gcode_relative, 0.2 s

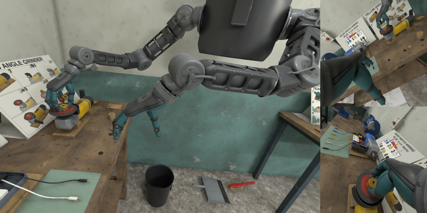R 552 -551 131, 3 -1 -100, 99 -13 4, 27, tips 15 26 124, 26 66 125, 7 69 125, -10 41 58. L 577 -175 163, 0 0 -100, -46 89 1, 96, tips 15 12 123, 21 -106 124, 4 -106 125, -13 -107 122. Base. Camera 890 15 427, -83 -35 -43, -43 90 10

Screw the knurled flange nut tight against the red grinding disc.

T1 G91 G1 X0.5 Y-0.2 Z-0.5 A0.1 B0.0 C-22.7 S11.9
T1 M100 (ring) 0.0 0.9 -1.4
